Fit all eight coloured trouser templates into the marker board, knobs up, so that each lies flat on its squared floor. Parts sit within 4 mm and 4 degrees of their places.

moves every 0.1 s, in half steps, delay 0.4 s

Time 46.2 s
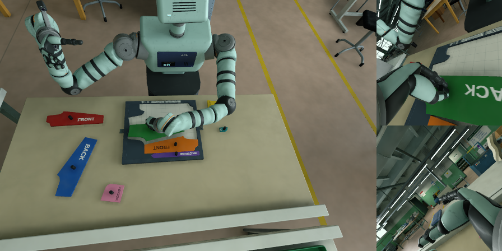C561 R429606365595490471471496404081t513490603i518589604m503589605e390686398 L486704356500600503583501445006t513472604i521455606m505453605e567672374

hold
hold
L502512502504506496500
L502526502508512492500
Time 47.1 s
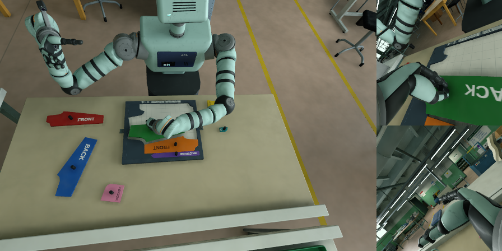C561 R429606365595490471471496404081t513490603i518589604m503589605e390686398 L486708356504600507580501440006t513472604i521455606m505453605e563672374

L494498490
L495496488
L494496490
L494498496
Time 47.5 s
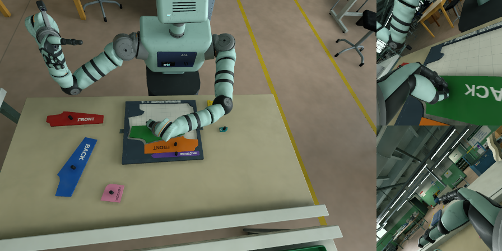C561 R429606365595490471471496404081t513490603i518589604m503589605e390686398 L486710356505600507580500439006t513472604i521455606m505453605e562672374

L492498500
hold
L498498500t499492498i498505498m500503499
Lt499497499i499502499m500501500
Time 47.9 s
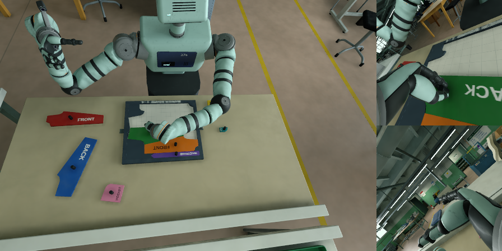C561 R429606365595490471471496404081t513490603i518589604m503589605e390686398 L485710353505600508580500439006t513472604i521454606m506453605e560671374

Lt499500500i500499500m500499500
Lt500501500i500499500m500498500
Lt500501500i500498500m500497500
Lt500502499i500498499m500496500
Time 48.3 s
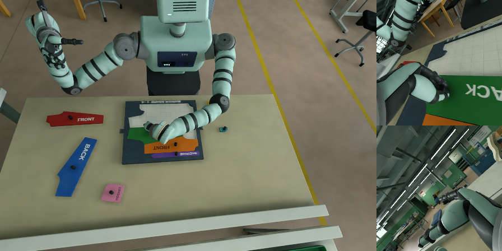C561 R429606365595490471471496404081t513490603i518589604m503589605e390686398 L484710353505600507580500439006t514473605i521454606m506454605e558671374

Lt499505499i499493499m500493500
Lt499508499i499489499m500491500
Lt499505500i499491499
Lt499501500i499496500
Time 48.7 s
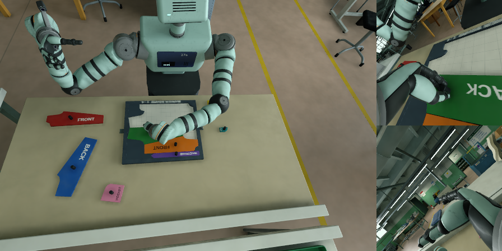C561 R429606365595490471471497404081t513490603i518589604m503589605e390686398 L484710353505600507580500439010t514475605i521451607m506452605e558671374

hold
Lt500498500
hold
hold
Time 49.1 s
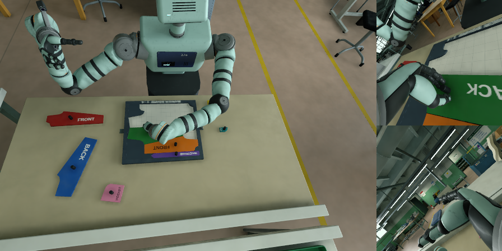C561 R429606365595490471471496404081t513490603i518589604m503589605e390686398 L484710353505600507580500439026t513481604i520442605m506443605e558671374

L506462502498496502500
L516430501494492506500
L552430498481480515500
L592444494471468523500e637532515
L616462496467462524500
L622476502469458523500
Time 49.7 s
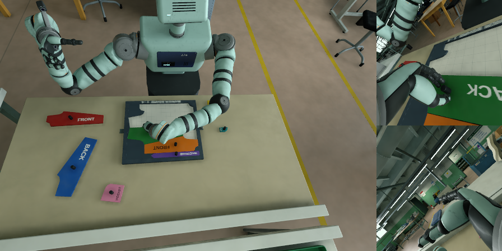C561 R429606365595490471471497404081t513490603i518589604m503589605e390686398 L484707353505600507580500441024t513479604i520442605m506442605e560670374

L622486506479456517500
L622492510489454512500
L621498516498452508500
L621500520506452504500
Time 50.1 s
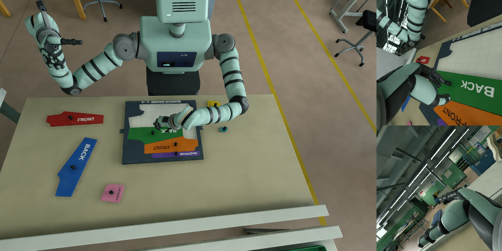C561 R429606365595490471471496404081t513490603i518589604m503589605e390686398 L504695350489598483593504463024t513479604i520442605m506442605e594676380

L621502524510452502500
L621506528512452503500
L619510532520452501500
L617514534530454497500
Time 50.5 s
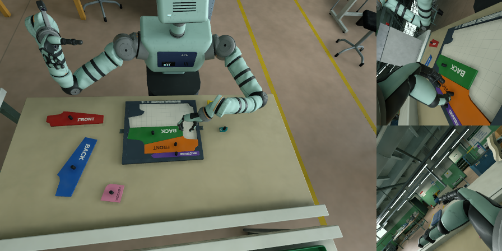C561 R429606365595490471471496404081t513490603i518589604m503589605e390686398 L527693352488595472599510493024t513479604i520442605m506442605e614681393

L610522535532460498500e542482584
L599528533530464499500
L569536525520474499500
L539540516512482499500
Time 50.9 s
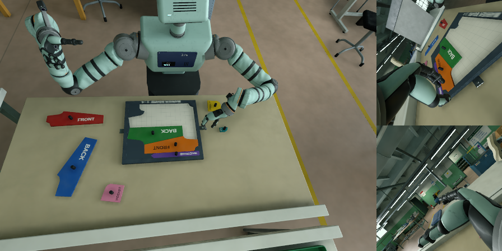C561 R429606365595490471471496404081t513490603i518589604m503589605e390686398 L554695357496597478595511530024t513479604i520442605m506442605e631680415

L518526507
hold
hold
hold
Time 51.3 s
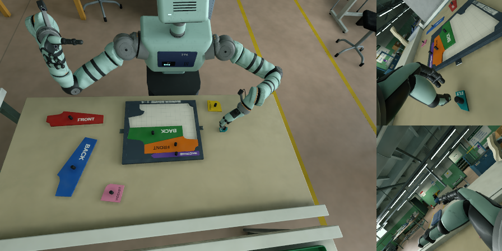C561 R429606365595490471471496404081t513490603i518589604m503589605e390686398 L574701364499600497584502554024t513479604i520442605m506442605e638677431

L500514502
L498528502
L500528502
L500524502t500498500i500503500m500502500
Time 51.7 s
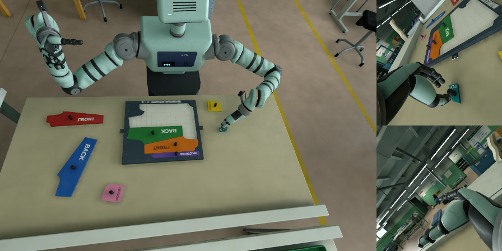C561 R429606365595490471471496404081t513490603i518589604m503589605e390686398 L576705365500600500582500558024t513479604i520442605m506442605e639678434

L500514502t500496500i500505500m500504500
L500504502i500506500m500504500
L500500502t500496500i500506500m500504500
Lt500497500i500506500m500504500
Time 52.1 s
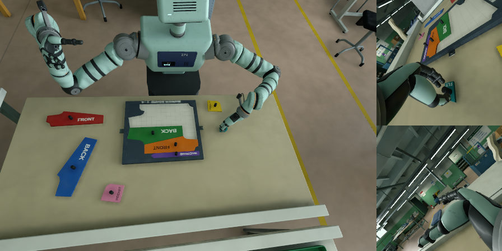C561 R429606365595490471471496404081t513490603i518589604m503589605e390686398 L576711365500600500582500558024t513479604i520443605m506442605e638681435

Lt500497500i500506499m500504500
L500498502t500497500i500506499m500505500
Lt500501500i500503500m500505500
Li499500500m500505500
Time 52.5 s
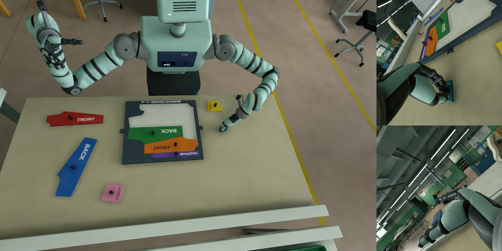C561 R429606365595490471471496404081t513490603i518589604m503589605e390686398 L576712365500600500582500558015t513475604i520449606m506447605e638682435

Lm500505500
Lt500498500i500502500m499500500
Lt500492499i500505499m499501499
Lt501487497i499507498m499503498
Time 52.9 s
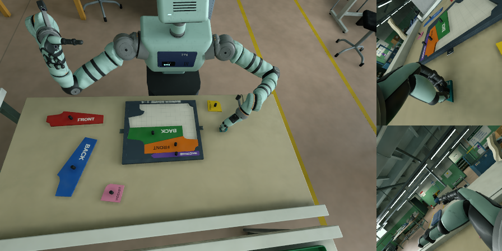C561 R429606365595490471471496404081t513490603i518589604m503589605e390686398 L576712365500600500582500558010t513475604i520453606m506453605e638682435

L500494502m500505497
L500492502t501491497i499505498m500504498
L502488502t501491497i499507498m500505498
L502484502
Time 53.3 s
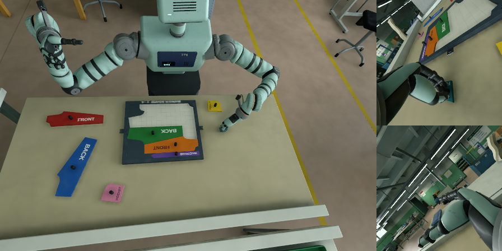C561 R429606365595490471471496404081t513490603i518589604m503589605e390686398 L576712365500600500582500558007t512473604i520454606m505453605e638682435

L500476502
L500468502
L500464502
L500464502
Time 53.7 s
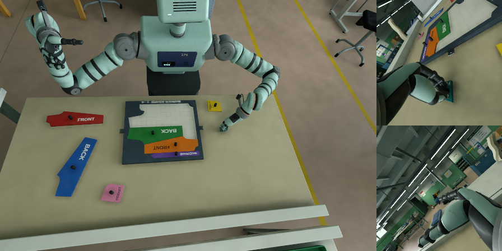C561 R429606365595490471471496404081t513490603i518589604m503589605e390686398 L576710365500600500582500558006t512473604i520454606m505454605e638681435

L500476502
L500490502
hold
hold
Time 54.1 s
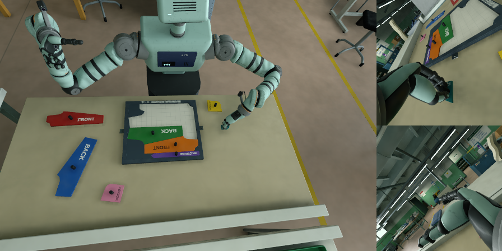C561 R429606365595490471471496404081t513490603i518589604m503589605e390686398 L576703365500600500582500558006t512473604i521454606m505454605e639677433

hold
hold
hold
L498498502
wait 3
L484474499500508500500t502491498m500503499
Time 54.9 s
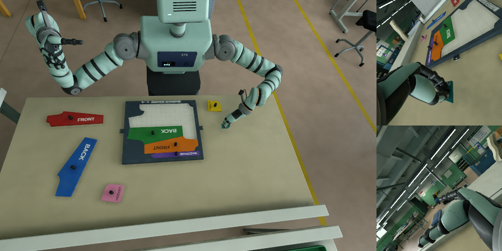C561 R429606365595490471471496404081t513490603i518589604m503589605e390686398 L576702365500600500582500558006t512473604i521454606m505454605e639677433

L462454496500516500500
L428462491500526500500
L397476487500536500500
L380484490500544500500
L378488496500548502500
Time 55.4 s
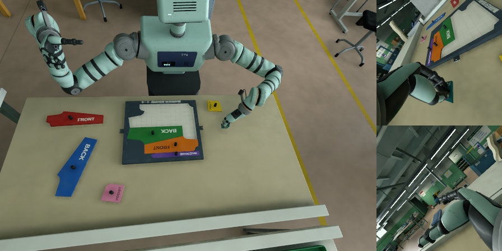C561 R429606365595490471471496404081t513490603i518589604m503589605e390686398 L574700365500600500583500556006t512473604i521454606m505454605e639676431

L378492502498550502500t502489497i498508497m500504498
L375496510498552502500
L377498516500552502500
L379500522500554502500
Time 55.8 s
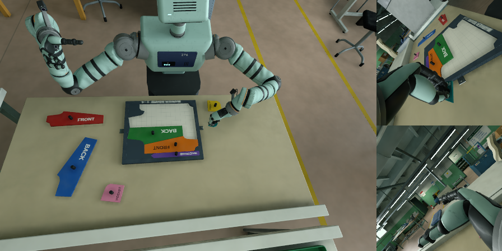C561 R429606365595490471471497404081t513490603i518589604m503589605e390686398 L550695362501600501596499528006t513473604i521454606m505454605e625677404

L380500530500554502500
L382502540500552502500
L386502549500552504500
L389500555500550504500
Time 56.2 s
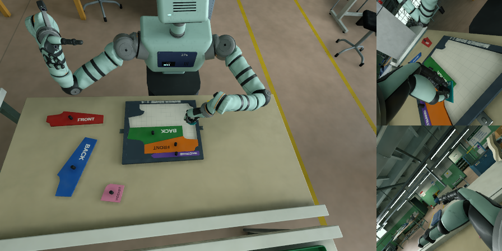C561 R429606365595490471471496404081t513490603i518589604m503589605e390686398 L523694364501600501599499489006t513473604i521455606m505454605e604676385

L393500563500548502500
L401504569500544502500
L417520566500538504500e406510501
L437536555500530504500e428522509
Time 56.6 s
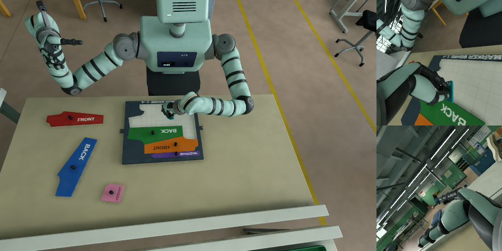C561 R429606365595490471471497404081t513490603i518589604m503589605e390686398 L501695372501600501589500455006t513473605i521455606m505454605e586674377

L468544535500518502500e461526510
L491544514
L502526504t502491497i498507497m500503498
Lt502492498i498506498m500502499
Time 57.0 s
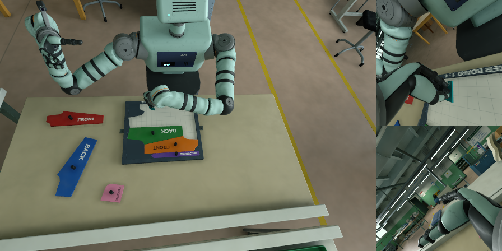C561 R429606365595490471471496404081t513490603i518589604m503589605e390686398 L477699387501600501567500426006t513473605i521455606m505454605e559674375

hold
Li498505498
L500498502t501492498
L502504500500498500500
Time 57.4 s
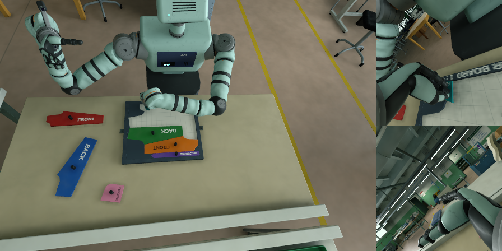C561 R429606365595490471471496404081t513490603i518589604m503589605e390686398 L475707390500600501563501422006t513473605i521455606m505454605e558678376

L502508500
L502510502
L502510502
L500508502
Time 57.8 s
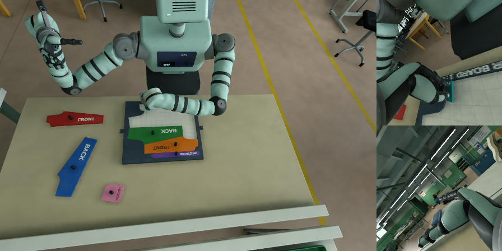C561 R429606365595490471471496404081t513490603i518589604m503589605e390686398 L474707390500600501563501423007t513473605i520454606m506454605e558678376

L498504502
L490500504
L478498505
L472498507
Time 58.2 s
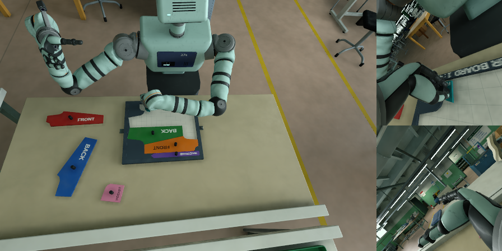C561 R429606365595490471471496404081t513490603i518589604m503589605e390686398 L475709390500600501564501423007t513473605i520454606m506454605e558679376

L474498507
L480498507
L486498505
hold
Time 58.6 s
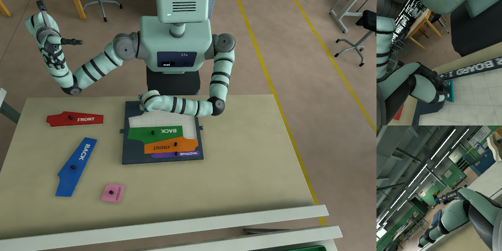C561 R429606365595490471471496404081t513490603i518589604m503589605e390686398 L472710390500600501564501423007t513473605i520454606m506454605e555679377

L498500502500500502500t501493498i499504498
Lt500498500i500501500m500501500
Lt499500500i500499500m500499500
Lt500501500i500498500m500498500
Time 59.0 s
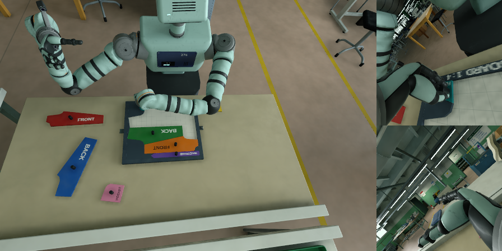C561 R429606365595490471471496404081t513490603i518589604m503589605e390686398 L467710391501600501564500423007t513474605i520455606m506454605e550678377

Lt500501500i500498500m500497500
Lt500502499i500497500m500496500
Lt500505499i500493500m500492500
Lt500507499i499490499m500490500
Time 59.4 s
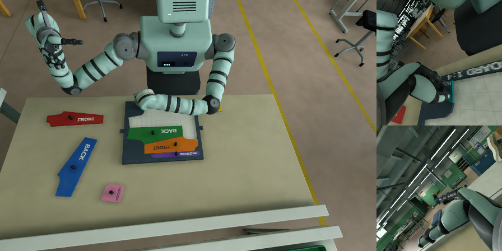C561 R429606365595490471471496404081t513490603i518589604m503589605e390686398 L467710391500600501564501423009t513475605i521454606m506455605e550679378

Lt500504500i499492500
Lt499500500
Lt500497500
hold
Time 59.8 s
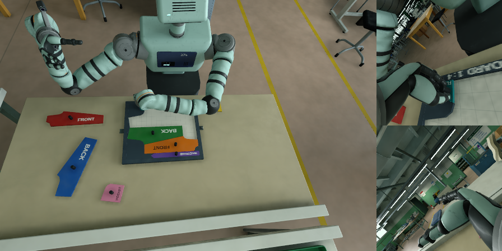C561 R429606365595490471471496404081t513490603i518589604m503589605e390686398 L466711391500600501564501423015t513478604i521450606m506450605e550679378

Lt500498500
hold
hold
hold
hold
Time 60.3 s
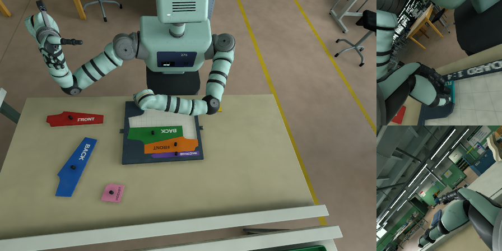C561 R429606365595490471471496404081t513490603i518589604m503589605e390686398 L466711391500600501564501423024t513479604i520443606m506442605e550679378

L504496502
hold
hold
hold
hold
Ri501500500
Rm501500500
Ri502500500m502500500
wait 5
L504464500500496500500
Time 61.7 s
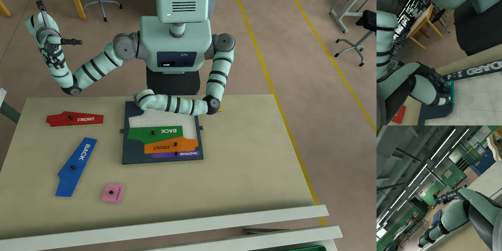C561 R429606365595490471471496404081t513490603i520589604m505589605e390686398 L467710391500600501564501423024t513479604i520443606m506442605e551679378

L510432492500494502500
L534430464498486502500
L559442437498478504500
L576452424498474504500
L584456422498472504500
L588460426496470504500
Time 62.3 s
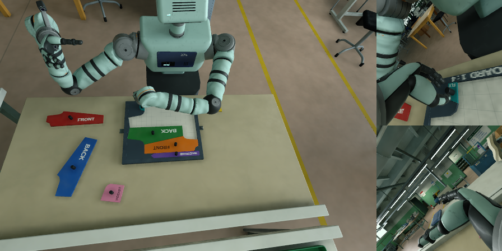C561 R429606365595490471471496404081t513490603i520589604m505589605e390686398 L467703390499600501566501425024t513479604i520443606m506442605e552675376

L589462432496468504500e582496506
L591462438496466504500
L597462441496466504500
L601460447494466504500
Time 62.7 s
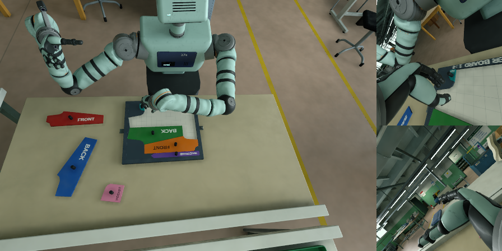C561 R429606365595490471471496404081t513490603i520589604m505589605e390686398 L485691371496600498581502441024t513479604i520442606m506442605e573670373

L604462453494464502500
L606462461494464502500
L608462467494464502500
L611462473494462502500
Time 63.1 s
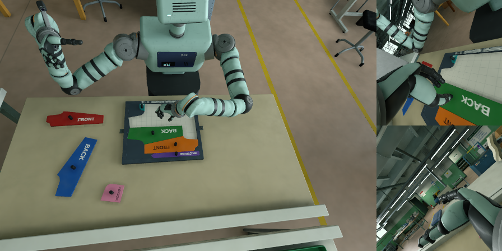C561 R429606365595490471471496404081t513490603i520589604m505589605e390686398 L503684358493600494592504460024t513479604i520442606m506442605e587669376

L613462479494462502500
L613462487494464500500
L614464493494464500500
L614464501494464500500e557488563
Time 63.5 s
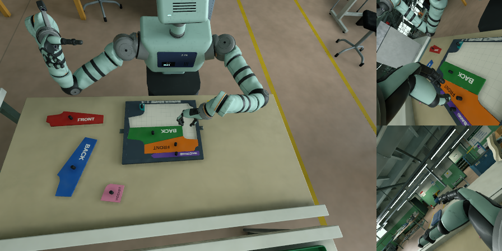C561 R429606365595490471471496404081t513490603i520589604m505589605e390686398 L529675348494599487599505491024t513479604i520442606m506442605e610665386

L614464507494464500500
L614464511494466500500
L613466515494466498500
L613466521494468498500
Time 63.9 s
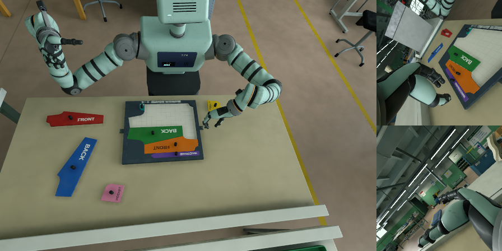C561 R429606365595490471471496404081t513490603i520589604m505589605e390686398 L554667344497598480598507519024t513479604i520442606m506442605e626662400

L611468527494470498500
L609470531496472498500
L605470531496474496500
L589474530498478496500e513484561
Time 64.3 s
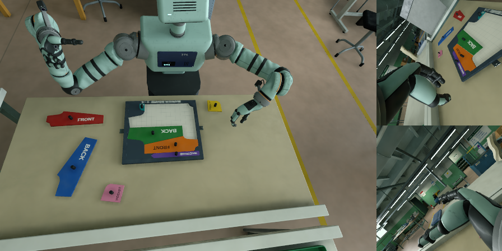C561 R429606365595490471471496404081t513490603i520589604m505589605e390686398 L580660346503597475590508544024t513479604i520442606m506442605e637657418

L567482525498484498500
L537490514500492498500
hold
L502498502
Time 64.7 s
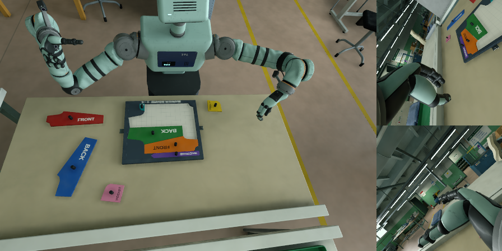C561 R429606365595490471471496404081t513490603i520589604m505589605e390686398 L601654352509596473580509559024t513479604i520442606m506442605e641653432

hold
hold
R500496502502500498500
R502496496506498494500
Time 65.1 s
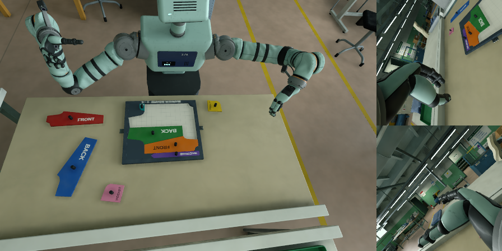C561 R429606365595490471471496404081t513490603i520589604m505589605e390686398 L610652355512596473576509565024t513479604i520442606m506442605e642651437

R505494488511496488500
R505494482517494481500e502498494
R507492474523494473500e502496494
R510492466530492467500e502494492
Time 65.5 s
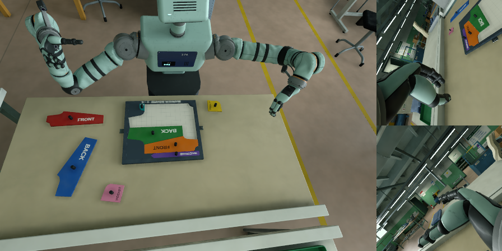C561 R430606365595489471471498404081t513490603i520589604m505589605e390686398 L610652355512596473576509565024t513479604i520442606m506442605e642651438

R512492459538492464500e505492488
R516496451544492458500e507490484
R519498445550492452500e507490484
R519504437557494449500e507490484
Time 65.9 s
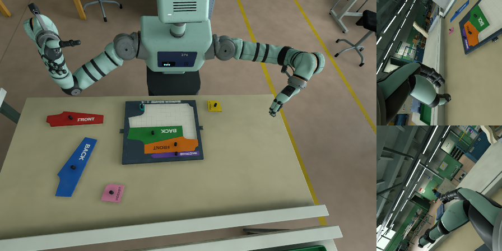C561 R431604359594477473477517404081t513490603i520589604m505589605e391685397 L610652355512596473576508565024t513479604i520442606m506442605e642651437

R521510431561496445500e507488484
R526518425567498443500e507486482
R528526421573500441500e507484482
R530534419575504440500e509482482
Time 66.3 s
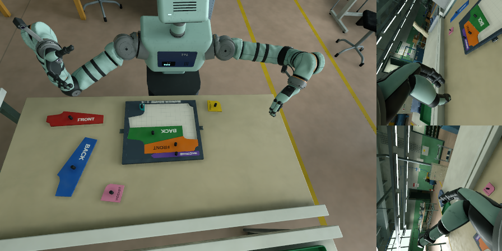C561 R435604345582455466499559420081t513490603i520589604m505589605e392682393 L610652355512596473576508565024t513479604i520442606m506442605e642651437

R530544419579508438500e509484482
R532556421583512438500e509484482
R532566423583518438500e509482482
R529572429583524438500e509482484
